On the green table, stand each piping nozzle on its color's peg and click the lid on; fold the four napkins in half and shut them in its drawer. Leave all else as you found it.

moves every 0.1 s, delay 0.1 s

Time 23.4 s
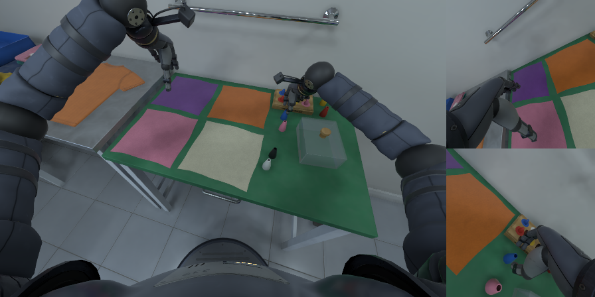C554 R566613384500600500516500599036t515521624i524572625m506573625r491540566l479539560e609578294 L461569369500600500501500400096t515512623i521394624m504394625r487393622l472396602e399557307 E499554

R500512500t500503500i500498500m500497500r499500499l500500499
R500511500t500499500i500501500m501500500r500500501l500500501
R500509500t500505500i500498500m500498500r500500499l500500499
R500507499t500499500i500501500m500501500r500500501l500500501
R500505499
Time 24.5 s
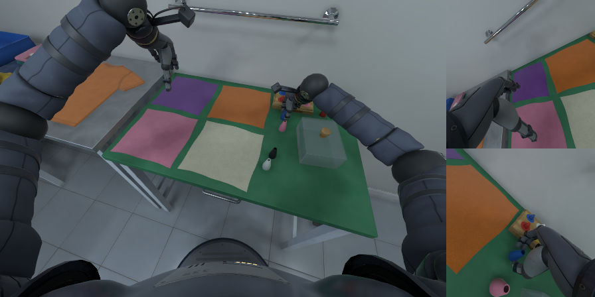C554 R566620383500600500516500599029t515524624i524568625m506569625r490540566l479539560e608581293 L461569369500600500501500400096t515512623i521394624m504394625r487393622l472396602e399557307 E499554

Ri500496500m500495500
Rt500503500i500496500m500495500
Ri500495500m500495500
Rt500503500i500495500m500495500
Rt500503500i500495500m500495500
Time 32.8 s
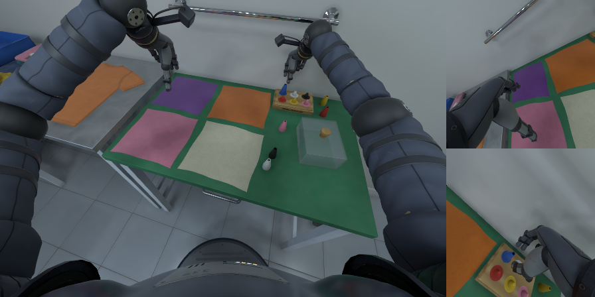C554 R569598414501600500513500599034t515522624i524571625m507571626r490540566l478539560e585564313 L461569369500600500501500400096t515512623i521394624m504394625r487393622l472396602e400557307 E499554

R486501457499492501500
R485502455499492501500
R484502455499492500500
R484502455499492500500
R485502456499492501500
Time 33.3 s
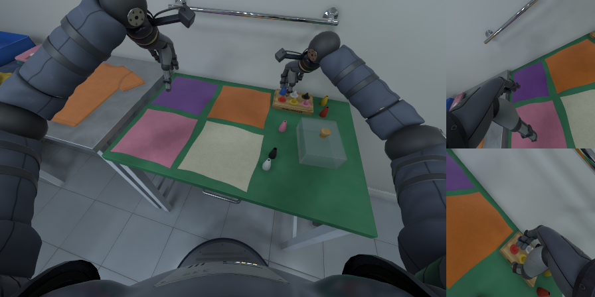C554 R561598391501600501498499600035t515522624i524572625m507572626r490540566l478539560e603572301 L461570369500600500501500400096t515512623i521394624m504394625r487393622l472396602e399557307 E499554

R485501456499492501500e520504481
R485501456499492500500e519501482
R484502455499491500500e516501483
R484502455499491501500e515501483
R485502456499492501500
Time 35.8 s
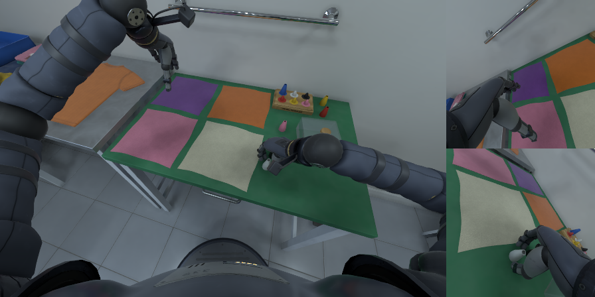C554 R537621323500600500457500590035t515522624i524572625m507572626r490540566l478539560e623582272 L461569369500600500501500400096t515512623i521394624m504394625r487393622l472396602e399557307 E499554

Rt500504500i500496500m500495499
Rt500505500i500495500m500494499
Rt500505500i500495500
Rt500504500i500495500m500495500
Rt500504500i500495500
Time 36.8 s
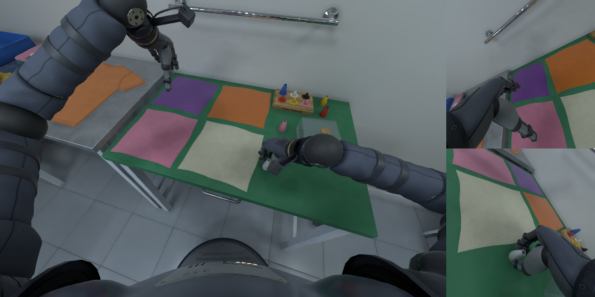C554 R537621323500600500457500590018t515528625i524560626m507561625r490540566l478539560e623582272 L461569369500600500501500400096t515512623i521394624m504394625r487393622l472396602e400557307 E499554

Rt501514496i499497498m499498498r500500497
Rt501512497m500496499l501500497
Ri499493498m500495498r500500497
Rm500494498r500500497l501500498
Rl501500498
Ri499494498r500500497l500500498
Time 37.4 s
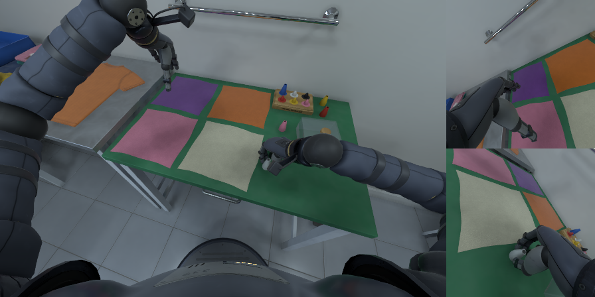C554 R537621323500600500457500590016t515531624i524561625m506562625r490540562l479539556e623582272 L461569369500600500501500400096t515512623i521394624m504394625r487393622l472396602e399557307 E499554

hold
Rr500501497l500500498
hold
R500499500
R500496500r500501498l500501499
R500491500
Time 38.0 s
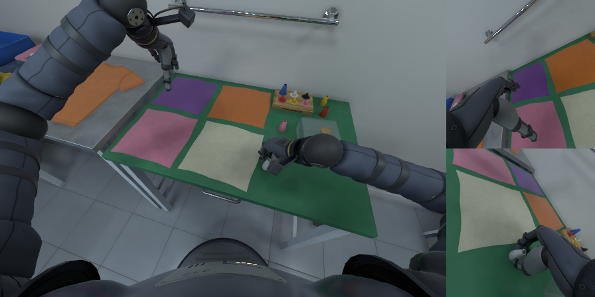C554 R537621323500600500457500590015t515531624i524561625m506561625r490541558l479539553e623582272 L461569369500600500501500400096t515512623i521394624m504394625r487393622l472396602e399557307 E499554

R500486500
R500481500t500511497r500502499l500501499
R500474500
R500469501
R503465506
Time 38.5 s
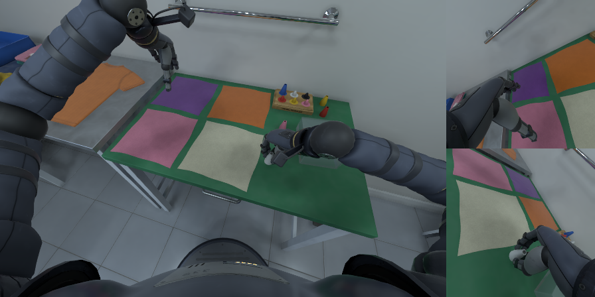C554 R537610323500600500457500590015t514531624i524561625m506562625r490543556l478541551e623579274 L461569369500600500501500400096t515512623i521394624m504394625r487393622l472396602e399557307 E499554

R506465512
R511475523500504499500
R516487532500507500500
R518495538500508500500
R520499540500508500500
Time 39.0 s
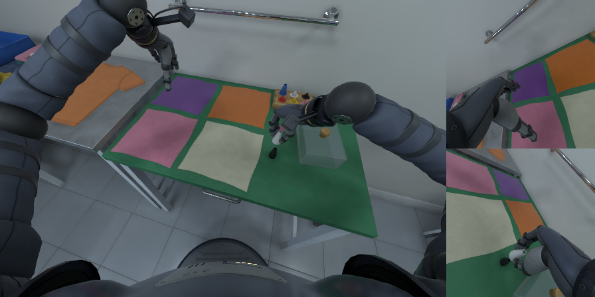C554 R543597334500600500464500593015t514531624i524561625m506562625r490543556l478541551e623574279 L461569369500600500501500400096t515512623i521394624m504394625r487393622l472396602e400557307 E499554

R520500541500508500500
R520500541501508500500e495497508
R520500541501508500500
R520500540500507500500
R520500540500507500500
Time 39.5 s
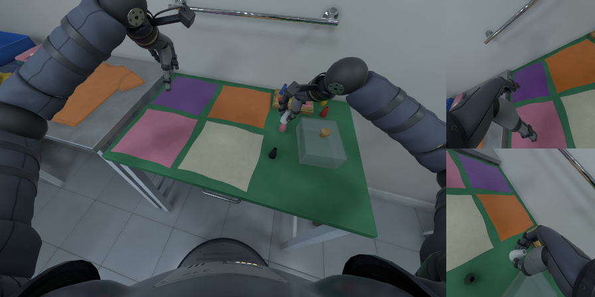C554 R555597357500600500478500598015t514531624i524561625m506562625r490543556l478541551e620573284 L461569369500600500501500400096t515512623i521394624m504394625r487393622l472396602e399557307 E499554

R520500541501508500500
R520499541501508500500
R520500541501508499500
R520500541501508499500
R520500541501508500500
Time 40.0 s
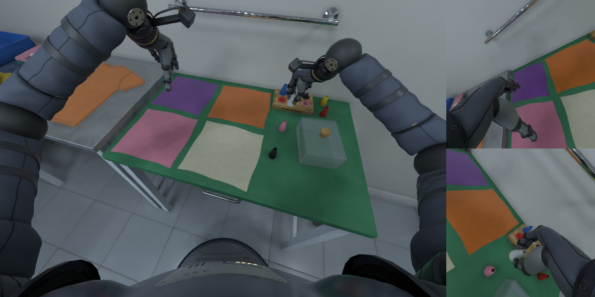C554 R567597382500600499494501600015t514531624i524561625m506562625r490543556l478541551e611572294 L461569369500600500501500400096t515512623i521394624m504394625r487393622l472396602e399557307 E499554

R520499540501508500500
R520500540501507500500
R519500539501507500500
R517500537501507499500
R514499531501507499500
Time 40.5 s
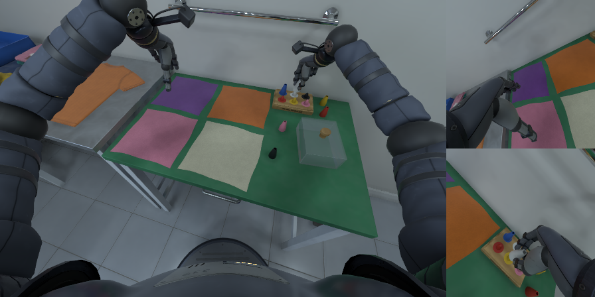C554 R578597404500600499508501600015t514531624i524561625m506562625r490543556l478541551e599568305 L461569369500600500501500400096t515512623i521394624m504394625r487393622l472396602e399557307 E499554

R511500525501507499500
R510501519501505499500
R508503515501503500500
R506507512
R504513510
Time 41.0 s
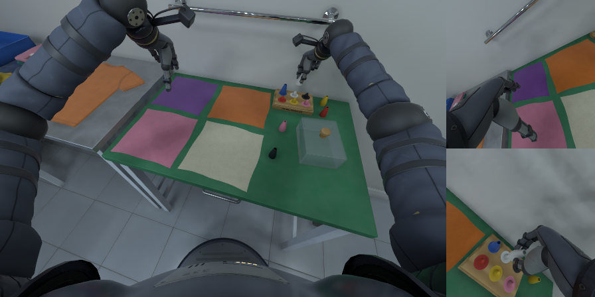C554 R583599414499600499515501599015t514531624i524561625m506562625r490543556l478541551e589564311 L461569369500600500501500400096t515512623i521394624m504394625r487393622l472396602e399557307 E499554

R503516506
R501516503
R500513500
R500509500
R500504500
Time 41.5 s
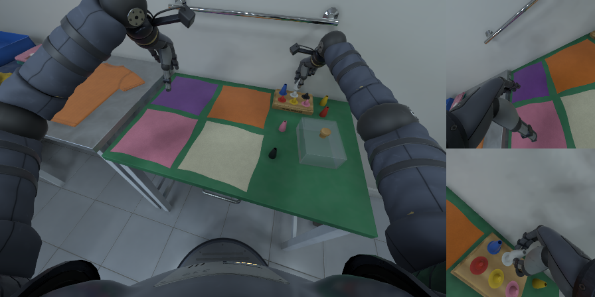C554 R584606416500600500515500599015t514531624i524561625m506562625r490543556l478541551e587566312 L461569369500600500501500400096t515512623i521394624m504394625r487393622l472396602e399557307 E499554

hold
hold
Rt502510497m500494497l500501500
hold
R501502500
R501504499
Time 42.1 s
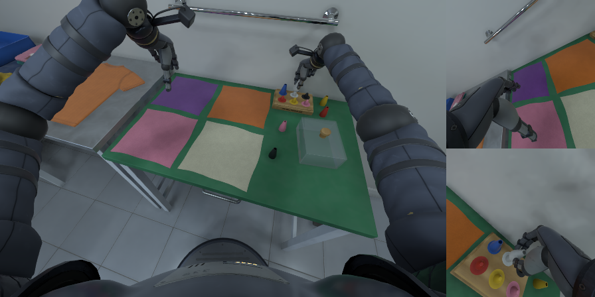C554 R584607416500600500515500599016t515531624i524561625m506561625r490543556l478542551e587566312 L461570369500600500501500400096t515512623i521394624m504394625r487393622l472396602e399557307 E499554

R500505499
R500505500
R500505500
R500504500
R500504500
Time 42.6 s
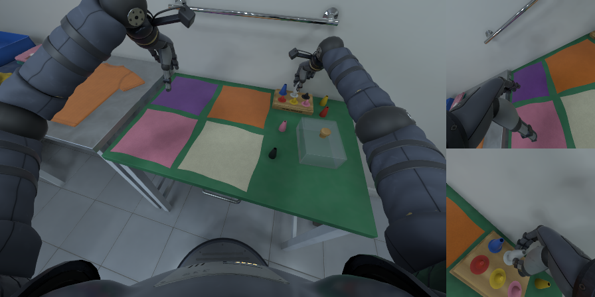C554 R584610415500600500515500599016t515531624i524561625m506561625r490543556l478542551e587568312 L461570369500600500501500400096t515512623i521394624m504394625r487393622l472396602e399557307 E499554

R500505500
R500505500
R499504500
R499504500
R500505500
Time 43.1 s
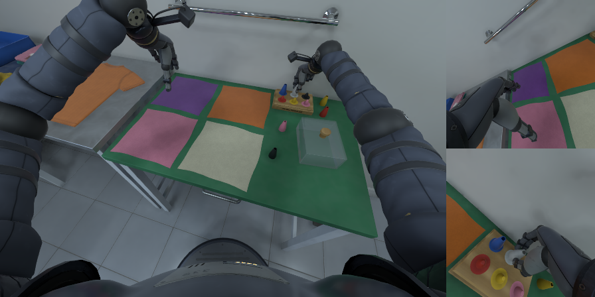C554 R584612415500600500515500599016t515531624i524561625m506561625r490543556l478542551e586568312 L461570369500600500501500400096t515512623i521394624m504394625r487393622l472396602e399557307 E499554

R500505500
R500504500
Rt500511497m500495498
hold
hold
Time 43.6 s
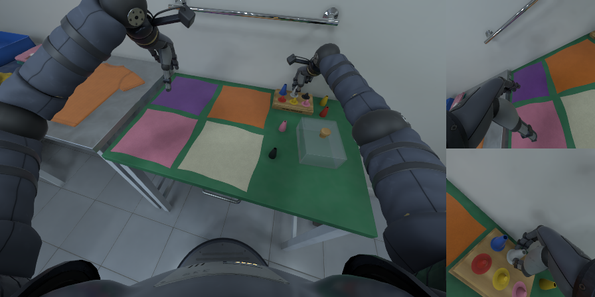C554 R584614416500600500515500599016t515530624i524561625m506561624r490543556l478542551e586569312 L461569369500600500501500400096t515512623i521394624m504394625r487393622l472396602e399557307 E499554

Rt500506499i499497499m500498499
Rt501500500i499500500m499500500
Rt500499500i500502500m500502500
Rt500498500i500503500m500503500
Rt500497500i501504500m500504500
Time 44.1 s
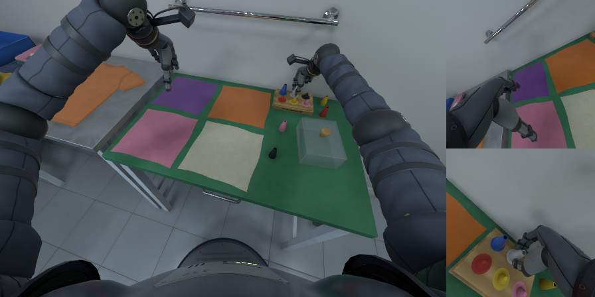C554 R584614415500600500515500599018t515529624i523562625m506562625r490543556l478542551e586569312 L461569369500600500501500400096t515512623i521394624m504394625r487393622l472396602e400557307 E499554

Rt500495500i500506500m500506500r500499502l500499501
Rt500496500r500497504l501498505
Rt500498500m500503501r500499505l501499503
Rm500502501r500499503l501499505
Rr499501504l501499504
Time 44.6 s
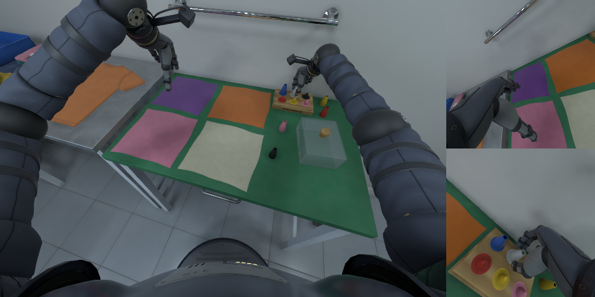C554 R584614415500600500515500599030t515524624i523569625m506569625r490541560l478541555e586569312 L461569369500600500501500400096t515512623i521394624m504394625r487393622l472396602e399557307 E499554

hold
Rr500500503l500499502
Rr500500502
Rl500500501
Rr500499501
R500498500r500499501
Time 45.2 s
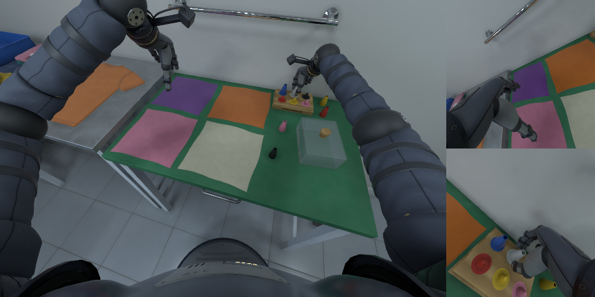C554 R584614415500600500515500599030t515524624i523569625m506569625r490541565l478539559e586569312 L461569369500600500501500400096t515512623i521394624m504394625r487393622l472396602e399557307 E499554

R500494500
R500488500r500500501e504492500
R500481499
R500475498
R499470496
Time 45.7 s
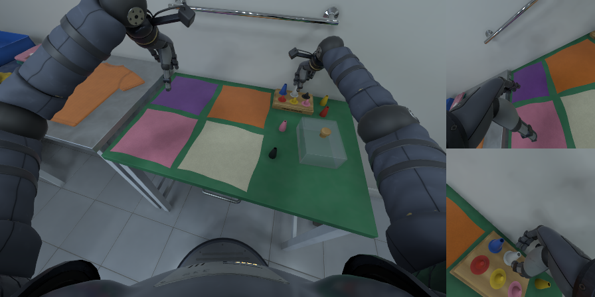C554 R584606415500600500515500599030t515524624i523569625m506569625r490540566l478539560e588565312 L461569369500600500501500400096t515512623i521394624m504394625r487393622l472396602e400557307 E499554

R494472488500499500500t500498500i500503500m500503500
R488482475500496500500
R484492465500494500500m500502500
R482498460499493500500
R481501458499493500500
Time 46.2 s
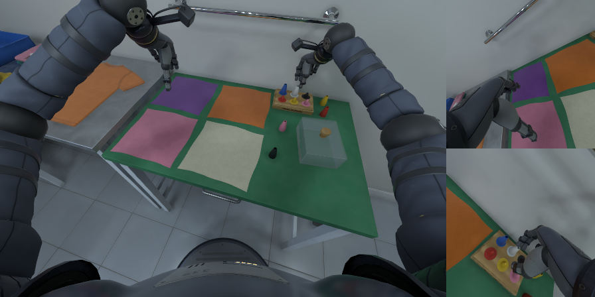C554 R577597401500600501508499600035t515522624i523572625m506572625r490541566l478539560e601569303 L461569369500600500501500400096t515512623i521394624m504394625r487393622l472396602e399557307 E499554

R480502458499493500500
R480502458499493501500e523505479
R480502458499493501500
R480501458499493500500
R480501458499493500500
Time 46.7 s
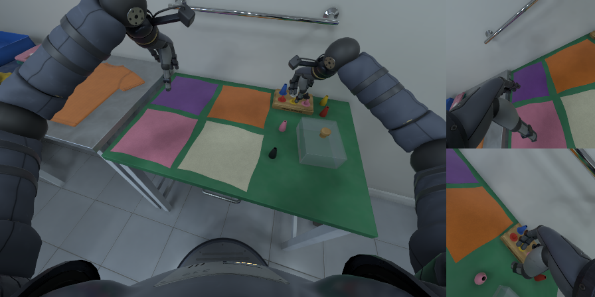C554 R567598381501600501496499600035t515522624i523572625m506572625r490541566l478539560e612572293 L461569369500600500501500400096t515512623i521394624m504394625r487393622l472396602e399557307 E499554

R480502458499493501500
R480502458499493501500
R480502459499494500500
R480501459499494500500
R481501460499493501500
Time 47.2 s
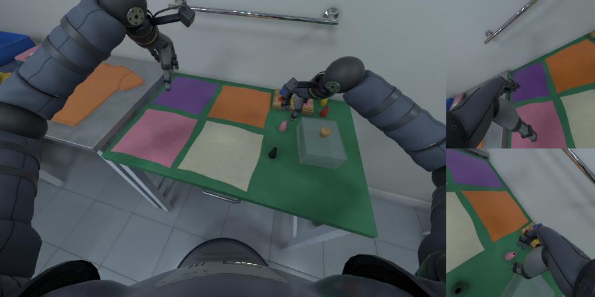C554 R555598355501600501483499599035t515522624i523572625m506572625r490541566l478539560e620574283 L461569369500600500501500400096t515512623i521394624m504394625r487393622l472396602e399557307 E499554

R482501463499493501500e508497490
R484502468499494500500
R487504474499494500500
R489508478499494500500
R491512482
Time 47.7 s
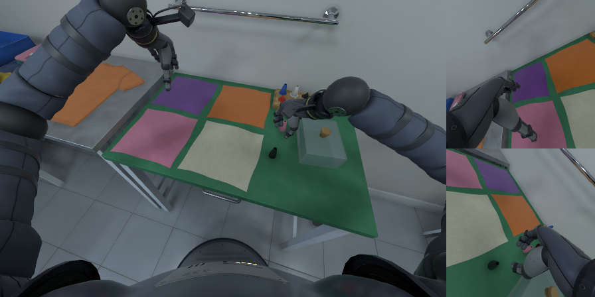C554 R547600340500600500472500596035t515522624i523572625m506572625r490541566l478539560e623574279 L461569369500600500501500400096t515512623i521394624m504394625r487393622l472396602e400557307 E499554

R493516486
R496520490
R498522495
R499524498
R500523499
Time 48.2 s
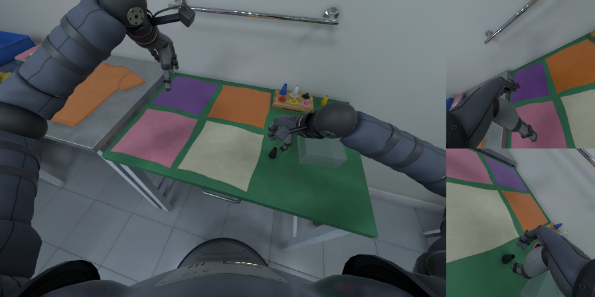C554 R545610334500600500471500596035t515522624i523572625m506572625r490541566l478539560e623577276 L461569369500600500501500400096t515512623i521394624m504394625r487393622l472396602e400557307 E499554

R500521500
R500518500
R500513500
R500507500
hold
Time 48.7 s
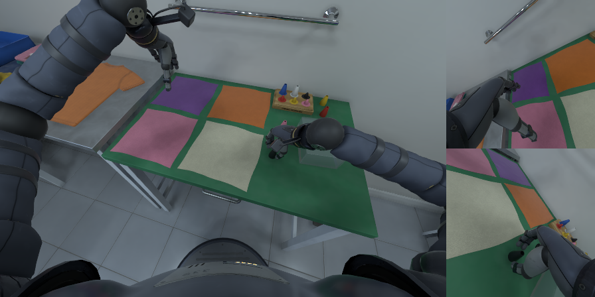C554 R545620334500600500471500596035t515522624i523572625m506572625r490541566l478539560e623581273 L461569369500600500501500400096t515512623i521394624m504394625r487393622l472396602e399557307 E499554

hold
Rt500505500i500497500m500495500
Ri500496500
Rt500505500i500496500m500495500
Rt500504500i500496500m500494500
Rt500504500i500496500m500495500
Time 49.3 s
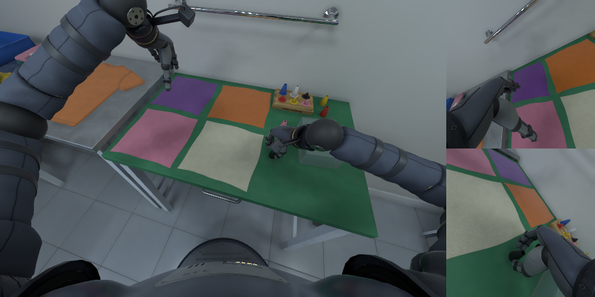C554 R545620334500600500471500596026t515527624i523568625m506567626r490541566l478539560e623581273 L461569369500600500501500400096t515512623i521394624m504394625r487393622l472396602e400557307 E499554

Rt500504500i500496500m500494500
Rt500504500i500496500m500494500
Rt500502500i500496500m500494500
Rt500499500i500496500m500500499
Ri500496500
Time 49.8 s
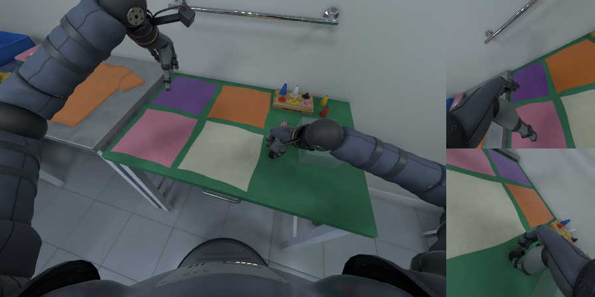C554 R545620334500600500471500596016t515530625i523562625m506560627r490540566l478539560e623581273 L461569369500600500501500400096t515512623i521394624m504394625r487393622l472396602e400557307 E499554

hold
Rt500507498i500499499m500495499r500500499
Rt501510498m500494499r500500497l501500497
Rt500508498m500495499
Rt500508498i499498499r500500497
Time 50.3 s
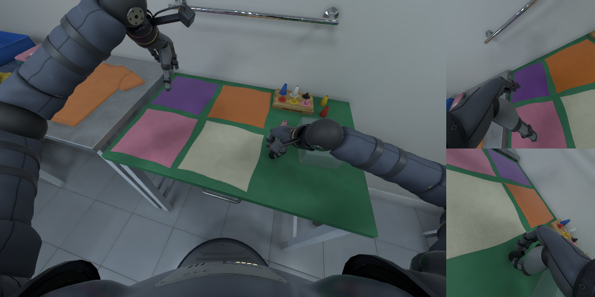C554 R545620334500600500471500596015t515530624i524560625m506560626r490541565l479539559e623581273 L461569369500600500501500400096t515512623i521394624m504394625r487393622l472396602e400557307 E499554

Rt500508498i499497499m500494498r500500497l500500498
R500501500t500509498l500500498
Rr500500497l500501498
Rt500510497i500497499r500500497l501501498
Rt501511497i500496499m499493497l501501498
Rt501512497m499492497r500501498l500501498
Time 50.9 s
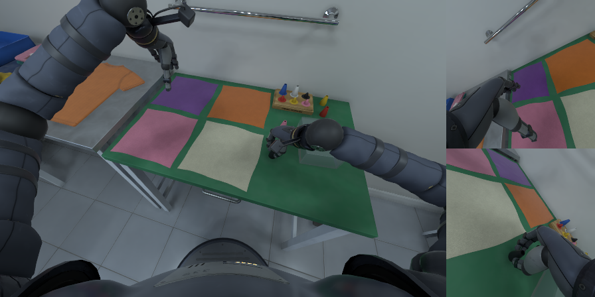C554 R545620334500600500471500596014t515531624i524560625m507560626r490540559l479540554e623581273 L461569369500600500501500400096t515512623i521394624m504394625r487393622l472396602e400557307 E499554

R500500500i499496499r500501498l500500498
R500497500l500501498
R500492500r500501499
R500484500
R500479500
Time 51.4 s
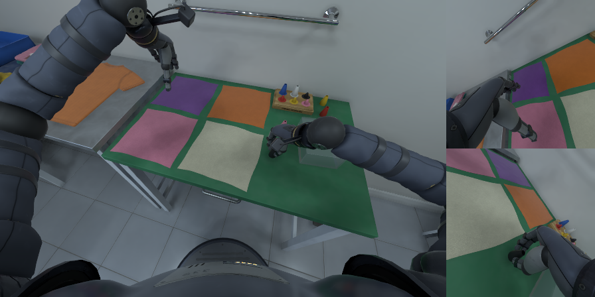C554 R545617334500600500471500596014t516531624i524560625m506559626r490542557l479542551e623581273 L461569369500600500501500400096t515512623i521394624m504394625r487393622l472396602e399557307 E499554

R500473500i499495499r499501499
R501468501
R505465508
R511466517500501500500e500483509
R518477527500504500500
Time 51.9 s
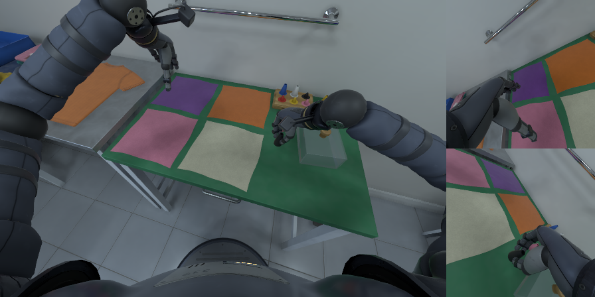C554 R547599338500600500471500596014t516531624i523560625m506559626r490542556l478542551e623573278 L461569369500600500501500400096t515512623i521394624m504394625r487393622l472396602e400557307 E499554

R523490535500508500500
R525498539500508500500
R526500540500507500500
R526500539500507500500t499511497m500492496
R526500539501507500500
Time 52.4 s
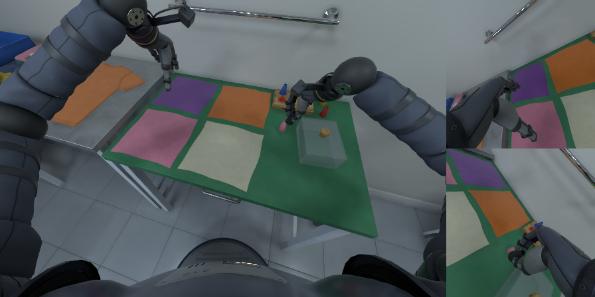C554 R560597357500600499484501599014t516531624i523560625m506559626r490542556l478542551e622572281 L461569369500600500501500400096t515512623i521394624m504394625r487393622l472396602e399557307 E499554

R526500539501507500500
R525500539501506500500
R526500539501506499500
R526500539501507499500
R525500540501507500500
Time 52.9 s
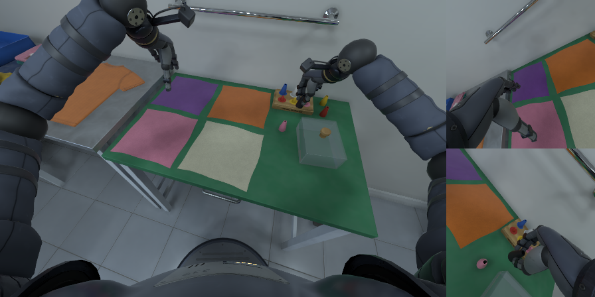C554 R576597380500600499497501600014t515531625i523560625m506559626r490542556l478542551e615572290 L461569369500600500501500400096t515512623i521394624m504394625r487393622l472396602e399557307 E499554

R525500540501507500500
R525500539501507499500e483491519
R524500537501506499500
R522500534501506499500
R519500529501505499500
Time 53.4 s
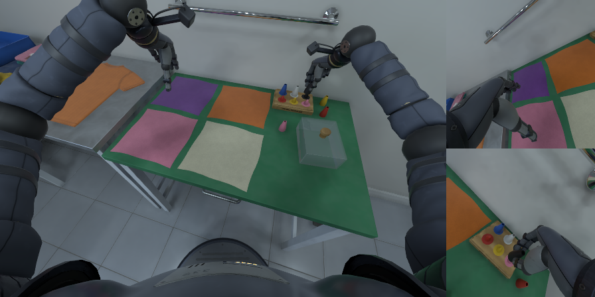C554 R588597399500600499508501600014t515531625i523560625m506559626r490542556l478542551e607568299 L461569369500600500501500400096t515512623i521394624m504394625r487393622l472396602e399557307 E499554

R515500523501505499500
R511501517501505500500
R509506514
R508510513
R505514508
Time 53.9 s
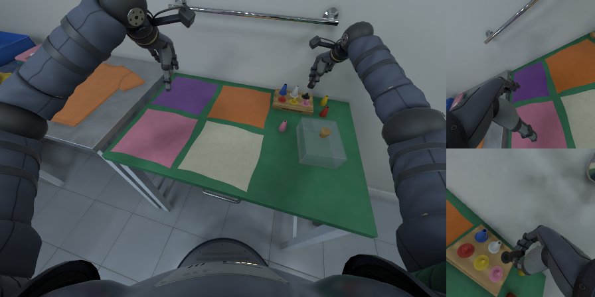C554 R596599410499600499515501599014t515531625i523560625m506559626r490542556l478542551e597564307 L461569369500600500501500400096t515512623i521394624m504394625r487393622l472396602e399557307 E499554

R502516503
R500514501
R500509500
R500505500
hold
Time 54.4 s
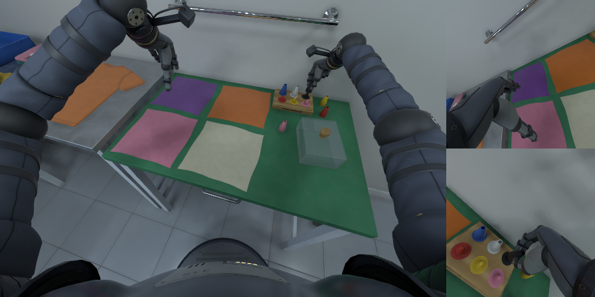C554 R597606411500600500515500599014t515531625i523560625m506559626r490542556l478542551e595566308 L461569369500600500501500400096t515512623i521394624m504394625r487393622l472396602e399557307 E499554

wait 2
R500501500i500496499m500491495
R500503500
R500504500
R500504499
R500504499
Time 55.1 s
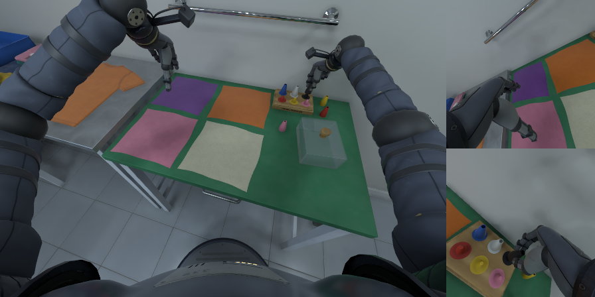C554 R597607411500600500515500599014t515531625i524559625m507559625r490542556l478542551e595567308 L461569369500600500501500400096t515512623i521394624m504394625r487393622l472396602e399557307 E499554

R500505500
R500505500
R500505500
R500504500
R500505500
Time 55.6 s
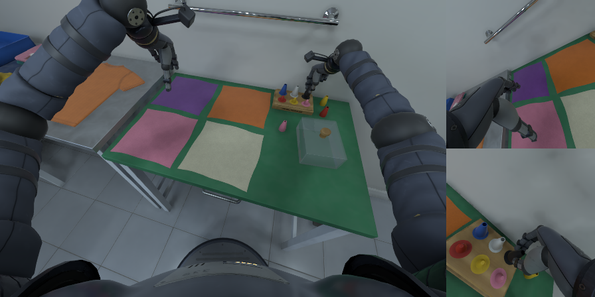C554 R597610411500600500515500599014t515531625i524559625m507559625r490542556l478542551e595568308 L461569369500600500501500400096t515512623i521394624m504394625r487393622l472396602e399557307 E499554

R500505500
R500505500
R500504500
R500503499
R500502499
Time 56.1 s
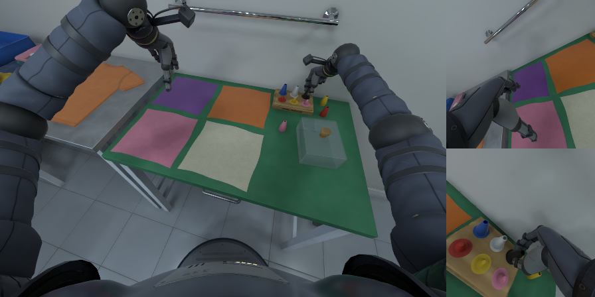C554 R597613412500600500515500599014t515531625i524559625m507559625r490542556l478542551e594569308 L461569369500600500501500400096t515512623i521394624m504394625r487393622l472396602e399557307 E499554

R500501500
hold
Rt501511497
hold
Rt500506499i499498499m500495498
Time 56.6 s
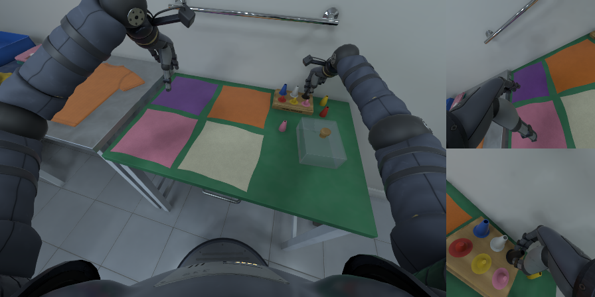C554 R597613412500600500515500599014t515531625i524559625m507559625r490542556l478542551e594569308 L461569369500600500501500400096t515512623i521394624m504394625r487393622l472396602e400557307 E499554

Rt499500500i500501500m500500501
Rt500499500i500502500m500502500
Rt500498500i500503500m500503500
Rt500497499i500504500m500504499
Rt500493499i500508500m500509500r500499502l500499501
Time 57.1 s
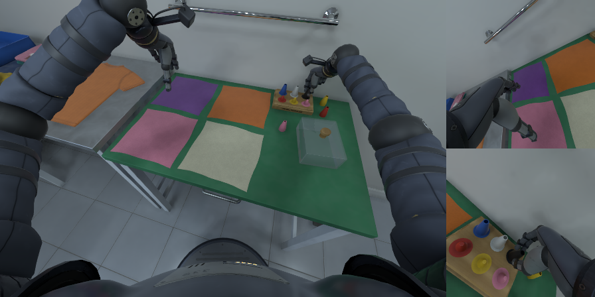C554 R597613412500600500515500599019t515528625i524562625m507562625r490542556l478542551e594569308 L461569369500600500501500400096t515512623i521394624m504394625r487393622l472396602e399557307 E499554

Rt500496500m500507500r501497503l501497503
Rt500498500r500498506l501498505
Rr500499504l500499503
Rr500500503l500500502
Rr500500502l500500502
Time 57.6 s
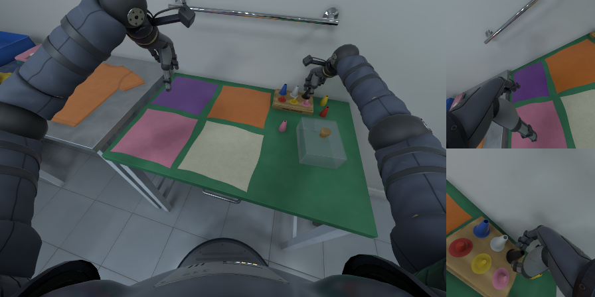C554 R597613412500600500515500599030t515524624i524569625m507569625r490540562l478539556e594569308 L461569369500600500501500400096t515512623i521394624m504394625r487393622l472396602e399557307 E499554

Rr500500502
Rr500500502
Rr500500502l500500502
Rr500500502
R500498500
R500493500l501500501
R500487499
R500481499
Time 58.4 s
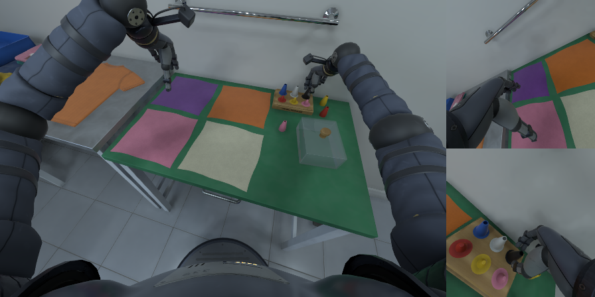C554 R596611412500600500515500599030t515524624i524569625m507569625r490540566l479539559e594569308 L461569369500600500501500400096t515512623i521394624m504394625r487393622l472396602e399557307 E499554

R504478494t500498500i500503500m500503500
R509479485
R516486474e533502478
R521495466
R522503465
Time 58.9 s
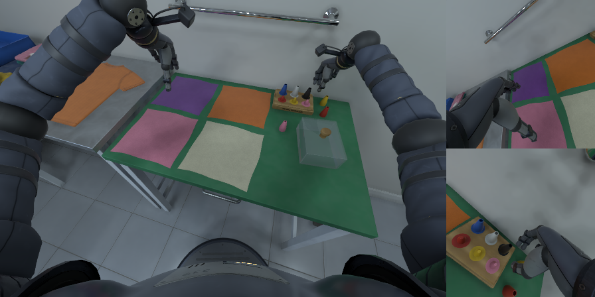C554 R602601403500600500515500599035t515522624i524572625m507572625r490540566l479539559e603567302 L461569369500600500501500400096t515512623i521394624m504394625r487393622l472396602e400557307 E499554

R519507469
R515511475
R511515481
R507520488
R504523494
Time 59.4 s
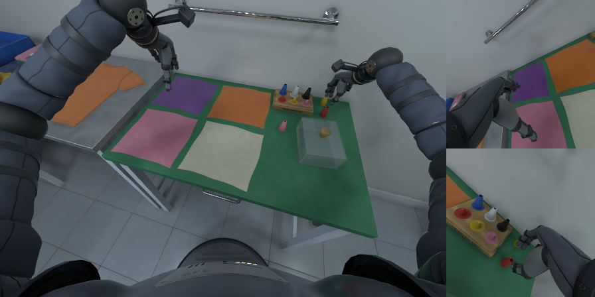C554 R610607389500600500515500599035t515522624i524572625m507572625r490540566l479539559e617572287 L461569369500600500501500400096t515512623i521394624m504394625r487393622l472396602e399557307 E499554

R502524498
R501523499
R499519500
R499513500
R500507500
